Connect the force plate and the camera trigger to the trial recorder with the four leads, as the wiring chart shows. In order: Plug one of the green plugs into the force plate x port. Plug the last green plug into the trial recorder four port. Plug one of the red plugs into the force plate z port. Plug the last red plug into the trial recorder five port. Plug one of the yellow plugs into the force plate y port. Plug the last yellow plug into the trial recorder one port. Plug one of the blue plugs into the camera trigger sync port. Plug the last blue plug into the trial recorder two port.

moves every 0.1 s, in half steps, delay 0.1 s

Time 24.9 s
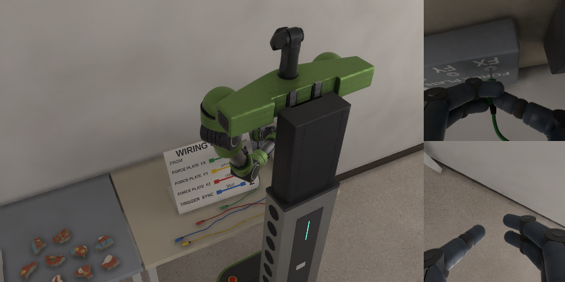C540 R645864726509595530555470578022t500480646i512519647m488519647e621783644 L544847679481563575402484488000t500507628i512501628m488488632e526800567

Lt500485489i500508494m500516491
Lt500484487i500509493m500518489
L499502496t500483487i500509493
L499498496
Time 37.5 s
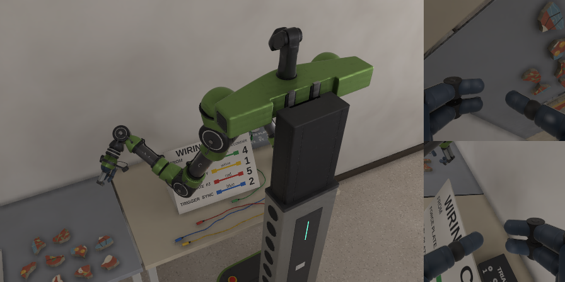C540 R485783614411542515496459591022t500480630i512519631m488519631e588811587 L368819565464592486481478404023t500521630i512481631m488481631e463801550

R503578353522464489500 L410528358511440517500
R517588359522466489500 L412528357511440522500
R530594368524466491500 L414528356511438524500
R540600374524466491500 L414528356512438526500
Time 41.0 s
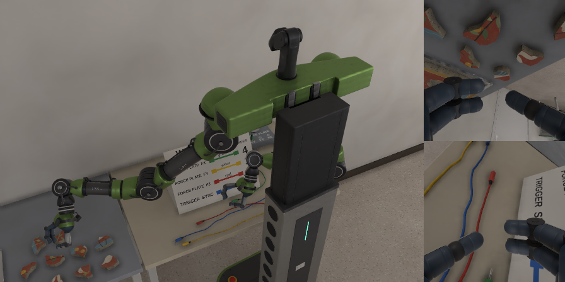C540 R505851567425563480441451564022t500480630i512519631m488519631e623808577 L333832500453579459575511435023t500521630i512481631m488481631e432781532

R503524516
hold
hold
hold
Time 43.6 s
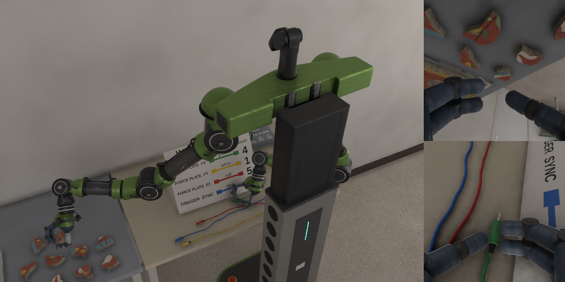C540 R517863579428568483442456569012t500485629i512514631m488514631e627807570 L333832500453579459575511435023t500521630i512481631m488481631e432781532

R502506499
R502506499
hold
hold
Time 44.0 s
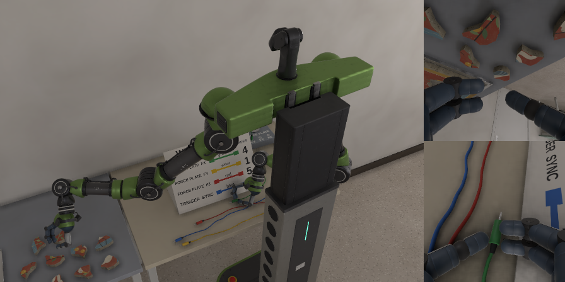C540 R517863579428568483442457569011t500485629i512514631m488514631e627807570 L333832500453579459575511435023t500521630i512481631m488481631e432781532

hold
Rt500503501i500496500m500496500
Rt500504501i500495500m500495500
Rt500504501i500495500m500495500
Rt500504501i500495500m500498500
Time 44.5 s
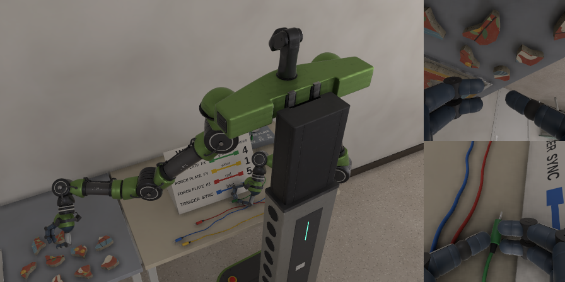C540 R517863579429568483442457569006t500488629i512511631m488511631e627807570 L333832500453579459575511435023t500521630i512481631m488481631e432781532

Rt500499500i500495500m500500499
Ri500495500
Ri500495500
Ri500495500
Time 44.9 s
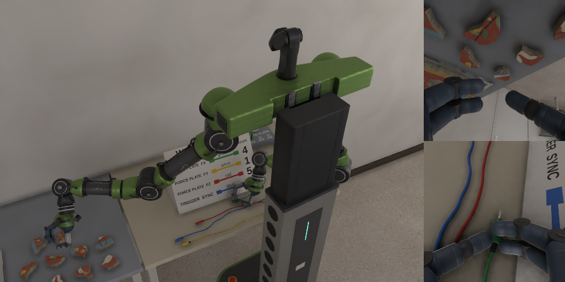C540 R517864579429568483442457569002t500489629i512505631m488512631e626807570 L333832500453579459575511435023t500521630i512481631m488481631e432781532

Rt500507496i500496496m500494497
Rt500514491i500491493m500488494
Rt500518486i500488490m500484490
Ri500490493
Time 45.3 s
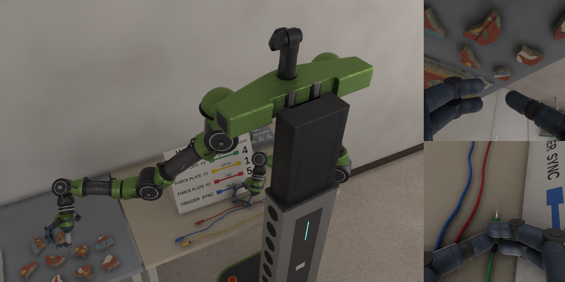C540 R517864579429568483442457569000t500492627i512499628m488512631e627807570 L333832500453579459575511435023t500521630i512481631m488481631e432781532

Rt500516488m500482489
Rm500482489
hold
hold
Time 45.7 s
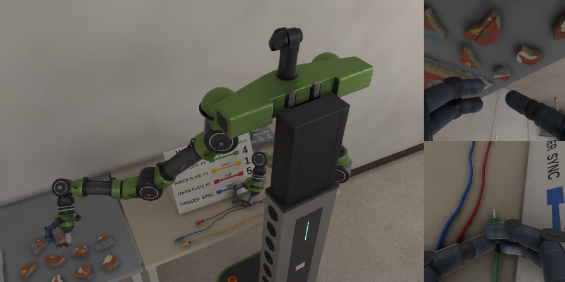C540 R517864579429568483442457569000t500493626i512497626m488512632e627807570 L333832500453579459575511435023t500521630i512481631m488481631e432781532

hold
R502498499
R502496499
R502490499
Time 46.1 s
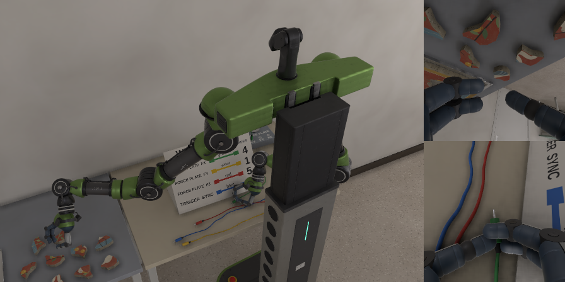C540 R517864579429568483442457569000t500493626i512497626m488512632e627807570 L333832500453579459575511435023t500521630i512481631m488481631e432781532

R502484499t500514491i500493496m500483489
R502476499t500510494i500496498m500485492
R502472499t500507496i500498499m500488493
R502468499t500506497i500499499m500490494
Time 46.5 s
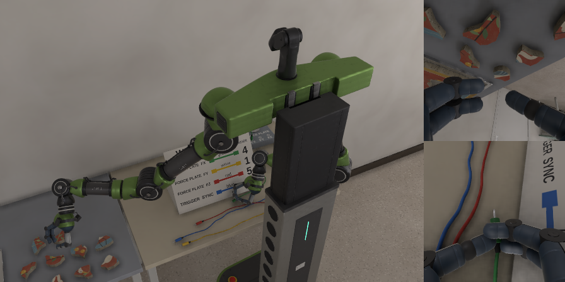C540 R517861579428568483442456569000t500493627i512498628m488512632e627807570 L333832500453579459575511435023t500521630i512481631m488481631e432781532

R502464499
R502464499
R502468499
hold
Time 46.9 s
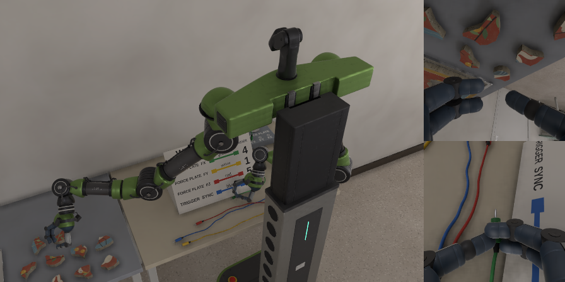C540 R517856579428568483442456569000t500493627i512499628m488512632e627807569 L333832500453579459575511435023t500521630i512481631m488481631e432781532

R502488499
hold
hold
hold
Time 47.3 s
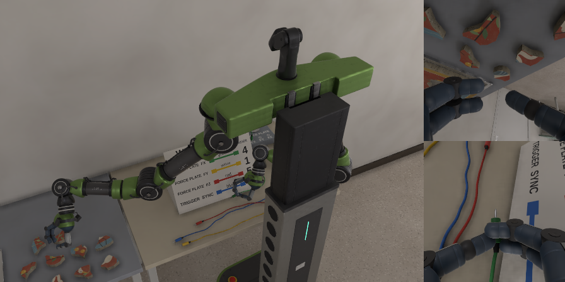C540 R517854579428568483442456569000t500493627i512499628m488512632e627807569 L333832500453579459575511435023t500521630i512481631m488481631e432781532

R506498500505508496500
R511494501510516493500
R520490503515526487500
R524484503519534486500
R531480506520540484500
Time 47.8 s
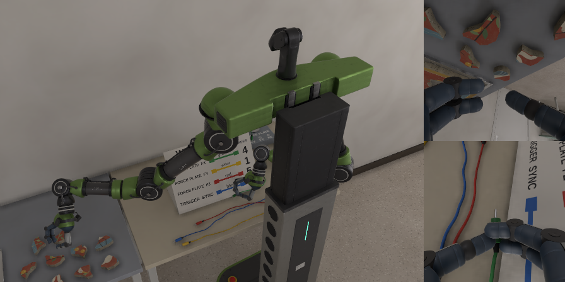C540 R518853579430571490445455571000t500493627i512499628m488512632e630806570 L333832500453579459575511435023t500521630i512481631m488481631e432781532

R535476506523544485500
R540474509523546485500
R545474512521546486500
R548474513521546486500
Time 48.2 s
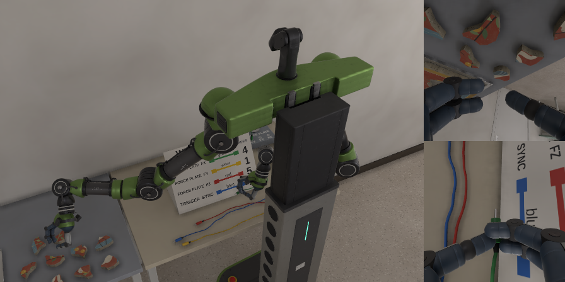C540 R524850581438577517460450577000t500493627i512499628m488512632e638803578 L333832500453579459575511435023t500521630i512481631m488481631e432781532

R549476517519546488500
R551476518521546487500
R552478522521546487500
R551478525522546489500
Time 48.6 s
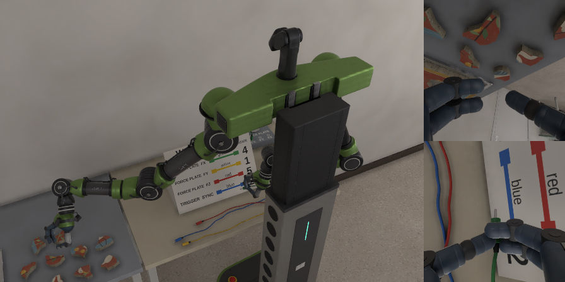C540 R531847584449578537474445579000t500493627i512499628m488512632e640802583 L333832500453579459575511435023t500521630i512481631m488481631e432781532

R552478527522546491500
R550478529523546493500
R548478530524548495500
R547478532524548497500
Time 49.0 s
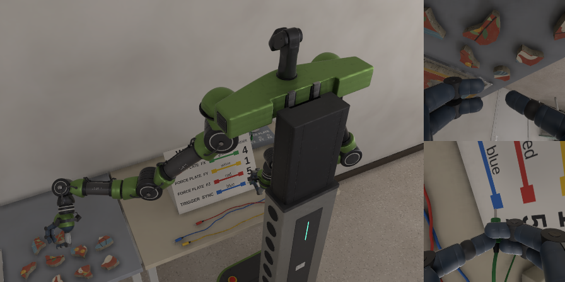C540 R539843589465575557490437577000t500493627i512499628m488512632e640802590 L333832500453579459575511435023t500521630i512481631m488481631e432781532

R545476533524548497500
R544474535525546499500
R544474535523546501500
R542474536524546505500t500508495m500491495
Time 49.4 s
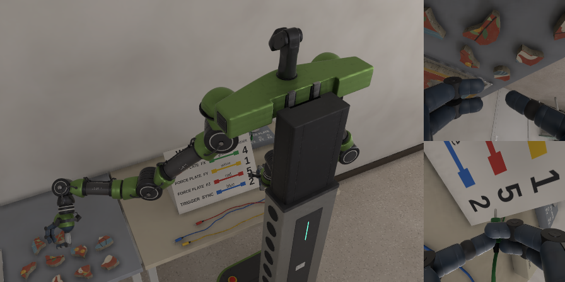C540 R547839595486565574510426567000t500493627i512499628m488512632e637802594 L333832500453579459575511435023t500521630i512481631m488481631e432781532

R540474536525546507500
R538474537523546508500
R537474539524546510500
R535472542522546512500
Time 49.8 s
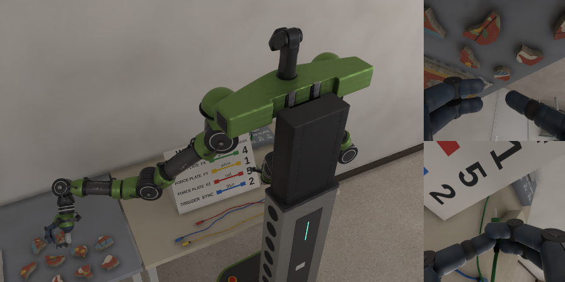C540 R553835601501556583526420554000t500493627i512499628m488512632e636803595 L333832500453579459575511435023t500521630i512481631m488481631e432781532

R534472544523544514500
R534472546523544516500
R535472548523544516500
R536472550523544516500
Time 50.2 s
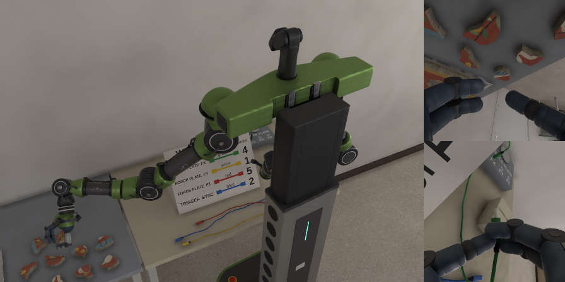C540 R558831608519547586543417536000t500493627i512499628m488512632e636803593 L333832500453579459575511435023t500521630i512481631m488481631e432781532

R535472554522544517500t500508494i500497498m500490495
R535472556522544519500
R536470560522544519500t500510493i500495497m500488494
R538470564522544519500t500512492i500494496m500486493
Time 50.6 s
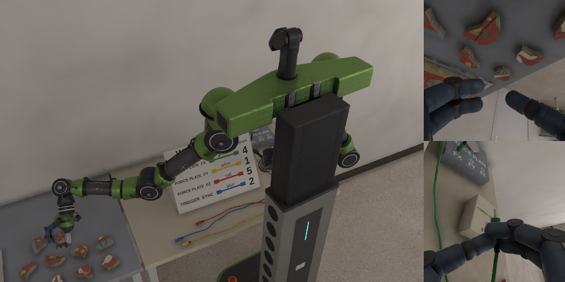C540 R564826617536540584557419514000t500493627i512499628m488512632e637803588 L333832500453579459575511435023t500521630i512481631m488481631e432781532

R538470566522544519500t500513490i500493495m500485491
R539470570522544519500t500514489i500492494m500483490
R539470570520544519500t500516487i500491493m500481488
R536470573518544520500i500491494
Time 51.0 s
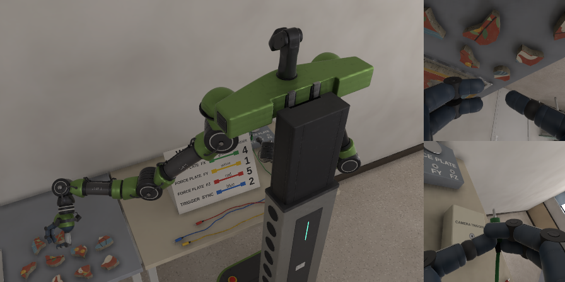C540 R570821628555534577566426487000t500494626i512498627m488513632e636804577 L333832500453579459575511435023t500521630i512481631m488481631e432781532

R530472575514542521500
R520474575511542524500t500515488
R507476575506540527500
R493478575503538532500
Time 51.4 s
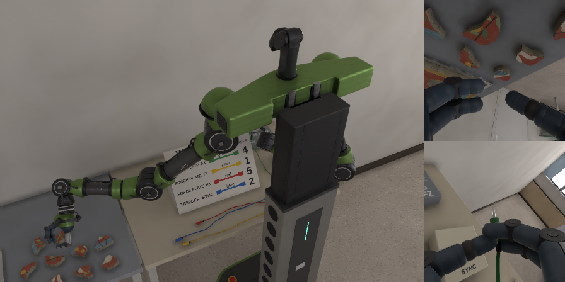C540 R575817640568536564568435465000t500494626i512497627m488513633e626807570 L333832500453579459575511435023t500521630i512481631m488481631e432781532

R478480575499534538500
R466482575495530541500
R455484574492526544500
R444486571490522545500t500514490i500493495m500481489
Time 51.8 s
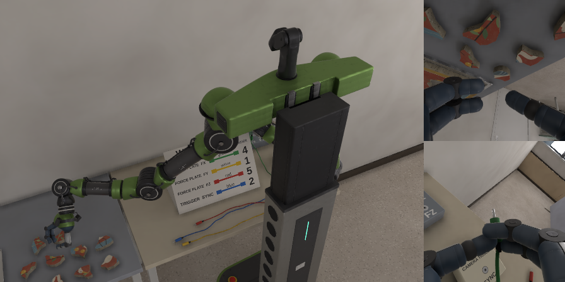C540 R572814650570549552571447453000t500494626i512497627m488513633e614810571 L333832500453579459575511435023t500521630i512481631m488481631e432781532

R436488567486518546500t500511493i500495497m500484491
R429492563482512547500t500513491i500494496m500482490
R425496557481510547500t500511492i500495497m500484491
R425500549476506547500t500509494i500497498m500487492
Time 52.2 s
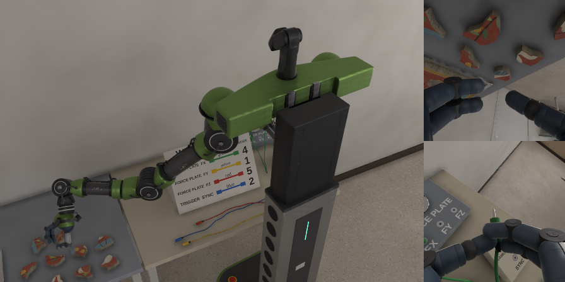C540 R562813661561568540576462448000t500494627i512497627m488513633e599812581 L333832500453579459575511435023t500521630i512481631m488481631e432781532

R424506541474506545500t500508495m500487493
R427512530471504542500t500510494i500495497m500486492
R429520521468502541500t500512492i500494496m500484491
R434526509465500537500t500514490i500492495m500483490
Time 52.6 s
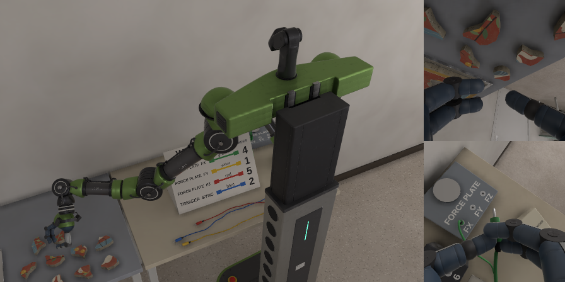C540 R548815668542587525583475450000t500493627i512498628m488512633e587810594 L333832500453579459575511435023t500521630i512481631m488481631e432782532

R436530502463500536500t500515488i500491494m500481488
R440532493460500535500t500516487i500491493m500480487
R442534486458498533500
R444536481457498531500
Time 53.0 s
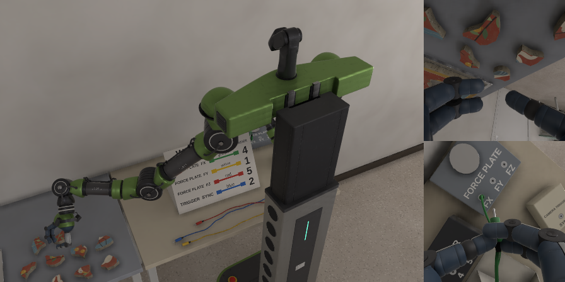C540 R538820668526596508587480454000t500494627i512497627m488513633e585809598 L333832500453579459575511435023t500521630i512481631m488481631e432782532

R447538476457496529500t500516488
R448536473456496528500
R450534471456494528500
R450532471456492528500
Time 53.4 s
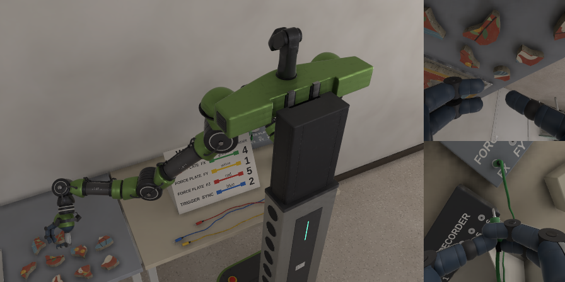C540 R528826664511598485590484460000t500494627i512497627m488513633e583808603 L333832500453579459575511435023t500521630i512481631m488481631e432782531

R449532469456492528500
R451530468456490528500
R451528468456490528500
R452526472457490529500
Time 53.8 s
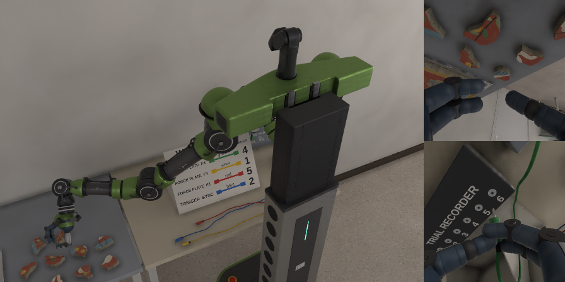C540 R520831659499592462594488467000t500494627i512497627m488513633e582806606 L333832500453579459575511435023t500521630i512481631m488481631e432782531

R450524473459490531500t500514490i500493495m500480488
R453522476463490530500t500511493i500495497m500483490
R455518482467490529500
R463514486474492524500t500510494i500496498m500485491
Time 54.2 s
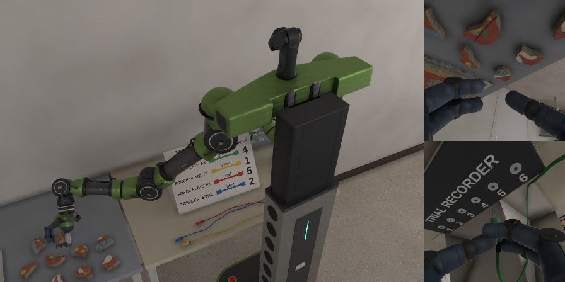C540 R511835654488580441597496475000t500494627i512497627m488513633e580805610 L333832500453579459575511435023t500521630i512481631m488481631e432782531

R470510490479496521500t500507496i500499499m500488493
hold
R493502496494500508500i500498498
hold
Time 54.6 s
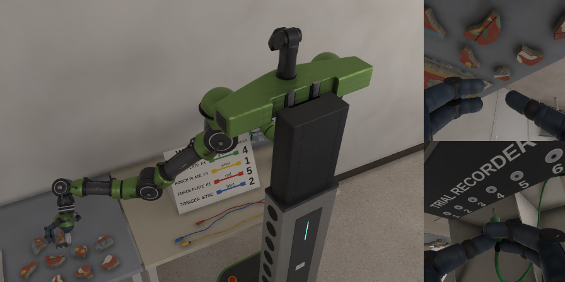C540 R505837652482570431598504478000t500493628i512498628m488512633e579803613 L333832500453579459575511435023t500521630i512481631m488481631e432782531

hold
hold
R502508501497504497500
R501518504494506493500
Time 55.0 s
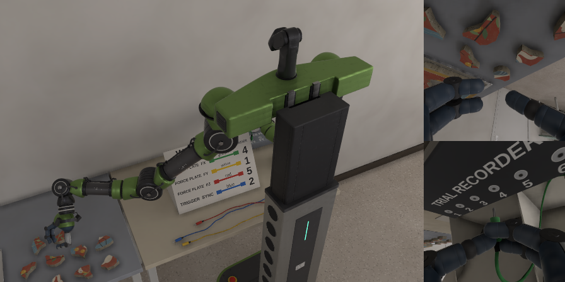C540 R505837652481569430597505478000t500493628i512498628m488512632e579803613 L333832500453579459575511435023t500521630i512481631m488481631e432782531

R501526504491508492500
R501526504491508492500
R501522502
R502518499
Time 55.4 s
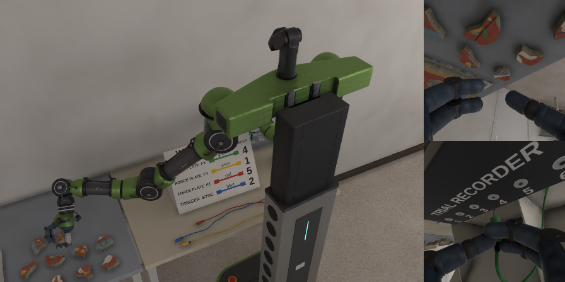C540 R505841652481567428597500474000t500493628i512498628m488512632e578803614 L333832500453579459575511435023t500521630i512481631m488481631e432782531

R502514499
R502512499
R502510499
R502510499
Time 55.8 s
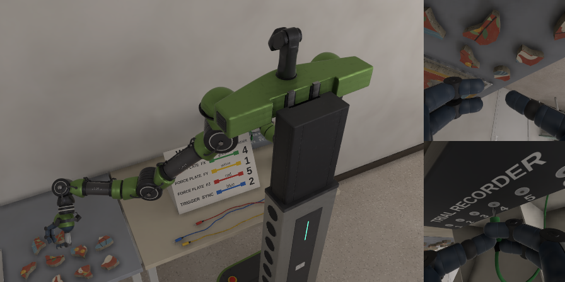C540 R505843652481567428596499474000t500493628i512498628m488512632e578803614 L333832500453579459575511435023t500521630i512481631m488481631e432782531

R504508499
R504508499
hold
hold
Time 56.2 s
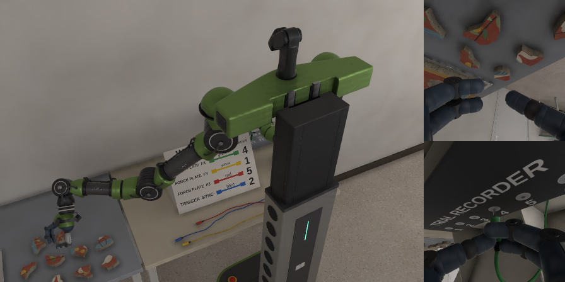C540 R505845652481567428596499474000t500493628i512498628m488512632e578803614 L333832500453579459575511435023t500521630i512481631m488481631e432782531

hold
R502504499t500511493i500495497m500486493
R502506499t500512491i500493495m500485491
R501506498t500514489i500492494m500483490
R501508498t500516488i500492494m500482489
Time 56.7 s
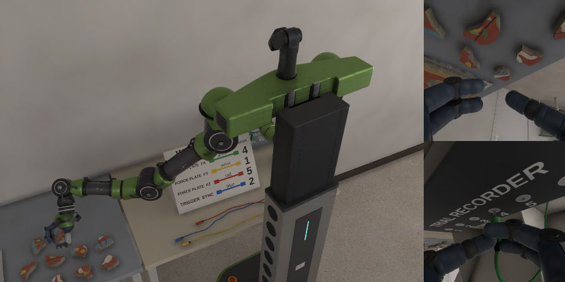C540 R505845652481567428596499474000t500493628i512497628m488512632e578803615 L333832500453579459575511435023t500521630i512481631m488481631e432782531

Rt500517487i500491493m500480488
R503508497
R501506498
R503506497m500480487
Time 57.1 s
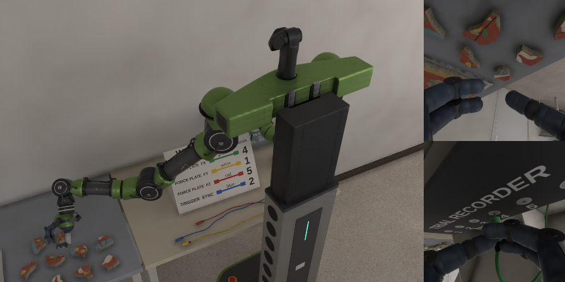C540 R505846652481567428596499474000t500494628i512496627m488512632e578803614 L333832500453579459575511435023t500521630i512481631m488481631e432782532

R502508499
R502510499
R502514499
R504516499
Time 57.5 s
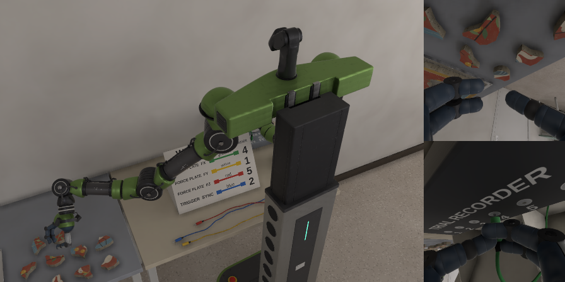C540 R505846652481567428596499474000t500494627i512496627m488512632e578803615 L333832500453579459575511435023t500521630i512481631m488481631e432781532

R503516497
R503518497
R503514497
R503512497
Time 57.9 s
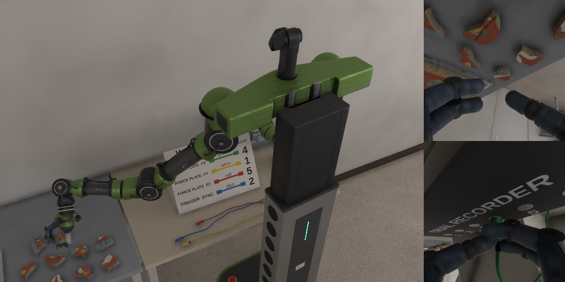C540 R505848652481567428596500474000t500494627i512496627m488513632e578803615 L333832500453579459575511435023t500521630i512481631m488481631e432781532

hold
hold
hold
R503510497t500508494i500496497m500489494 L510494526499500511500
R503506497t500500501i500499500m500499500 L520488553495502520500
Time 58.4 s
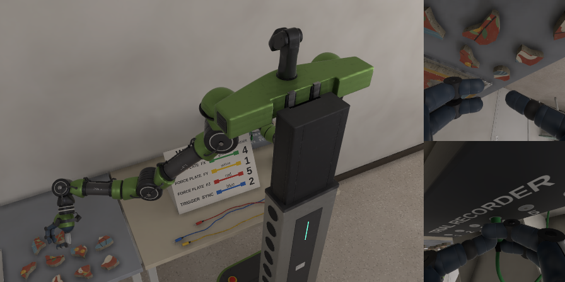C540 R505848652481567428596500474000t500494627i512496627m488513632e578802615 L333832500453579459575511435023t500521630i512481631m488481631e433782532

R503502497t500498500i500501500m500501500 L536478587495502533500
R504496499t500497500i500502499m500503500 L551466608495504541500
R504490499t500496499i500503499m500504500 L560454620499504546500
R502486499t500492501i500512501m500508500 L567444622503506547500
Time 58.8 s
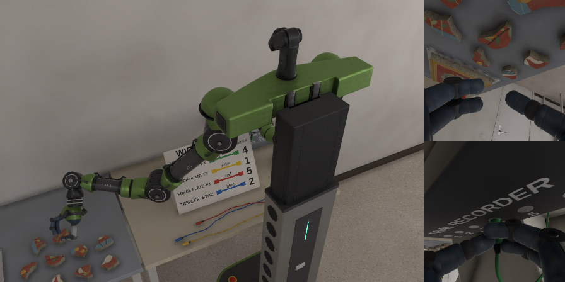C540 R505848652481567428596499474000t500492627i512498628m488514632e578803615 L336829511443571458572520434023t500521630i512481631m488481631e442790536

R503484503t500490502i500517503m500508500 L571436621507508546500
R505482509t500492502i500517503m500503499 L575432620511510545500
R508478521t500495501m500499499 L577430619514512542500
R515472529i500506501 L579426621518514541500
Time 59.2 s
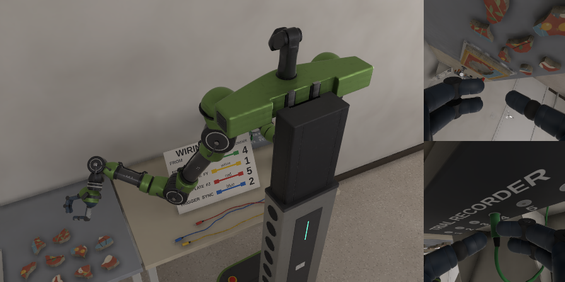C540 R505846653481567428596499474019t500482629i512515630m488521631e578802615 L348818533423553464561541432023t500521630i512481631m488481631e462802542

R534460536500502500500 L582424622522516539500
R555450538502504501500 L584424621525518536500
R581440541510512505500 L587424618527520534500
R599436540517520509500 L589424620530522531500
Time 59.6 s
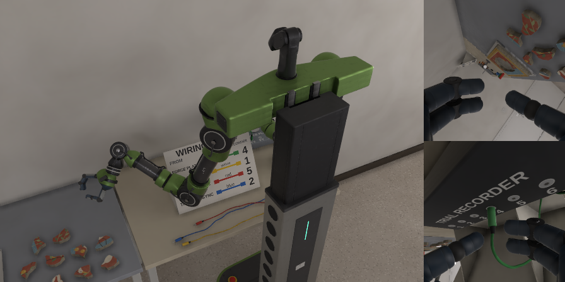C540 R510839659479567429596500472022t500480629i512518630m488519631e580802617 L360807553411539476544560433023t500521630i512481631m488481631e475807543

R605440532527528513500 L591428619531524528500
R602446522532534516500 L592432621535526525500
R606450513534540515500 L594438620535530521500
R616454512531542514500 L596444622536532516500
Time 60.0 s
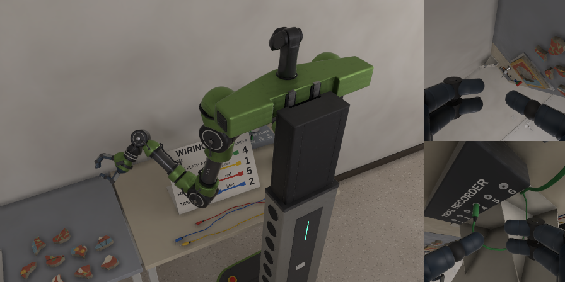C540 R524831664467573441591510461022t500480629i512519630m488519631e588806610 L372796570405528491528574439023t500521630i512481631m488481631e482809543

R632466515520536505500 L598450621535534513500
R646484522507528496500 L603456622534534509500
R653506526494518485500 L604464621532536503500
R657526525483514478500 L608470620534536501500
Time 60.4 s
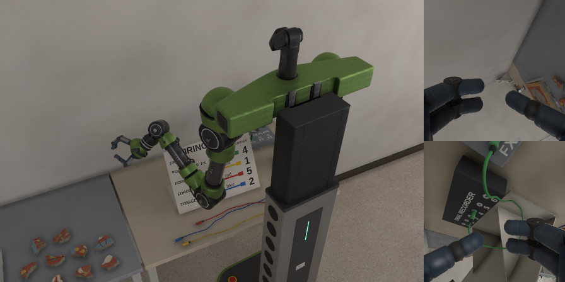C540 R543825668453578460581520445022t500480629i512519630m488519631e596810599 L387788590403520512512587451023t500521630i512481631m488481631e489810541

R658540518479514473500 L610476620532538497500
R657552508477516471500 L614480617529540493500
R656560498478520469500 L617484614529540492500
R654566490478522469500 L620486611526540488500
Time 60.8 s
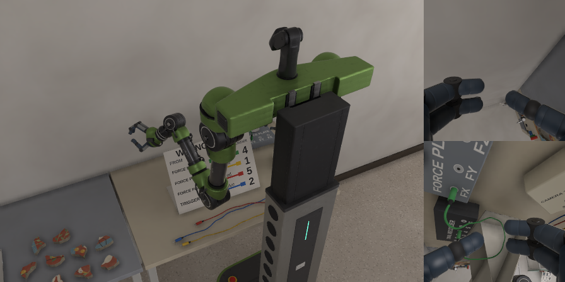C540 R568831671458580457577505436022t500480629i512519630m488519631e600809601 L404783610407517534504594466023t500521630i512481631m488481631e493811541

R650570485478526469500 L625490607525540486500
R649572483479528471500 L628492602523542485500
R649574481477530471500 L631492597522542483500
R650574479476532474500 L633492592520542484500
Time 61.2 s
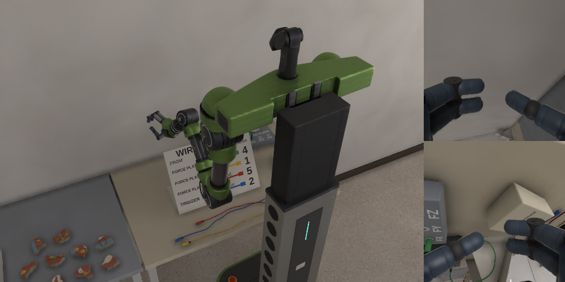C540 R592841670465581453567486427022t500480629i512519630m488519631e604809601 L424781628418516555504598478023t500521630i512481631m488481631e496811541

R651572474474532476500 L638492587520542482500
R652568472471530479500 L643490581519540480500
R653564468470528482500 L647490574517540480500
R651562462466524485500 L649488569517540478500
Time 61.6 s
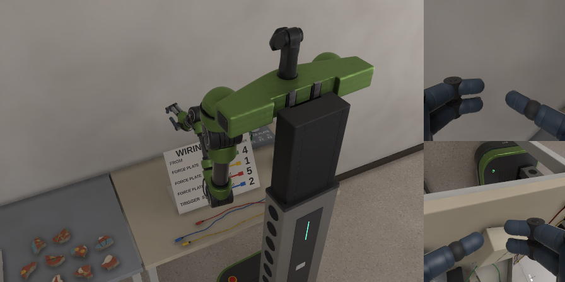C540 R615853667466578448550468419022t500480629i512519630m488519631e609808603 L446780643434516573510599488023t500521630i512481631m488481631e498811542

R650556456464518485500 L652488562515542479500
R646550451461512487500 L654488555514542477500
R643540448459502487500 L655490546512542476500
R638532445457496490500 L657494539510540476500
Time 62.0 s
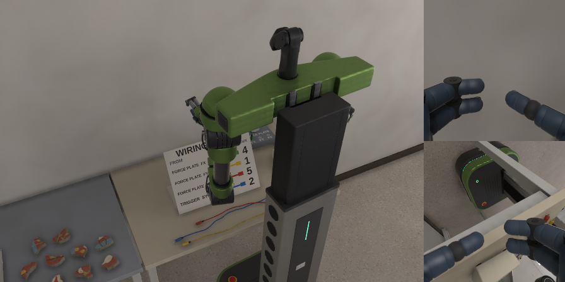C540 R642863660464568436536447423022t500480629i512519630m488519631e622803612 L473778655455515588520598494023t500521630i512481631m488481631e500810544

R625522444462488490500 L659498530506540477500
R613516446466486491500 L661502524503540476500
R591510455474484491500 L663508515501540477500
R569506465483486492500 L661514509499540475500
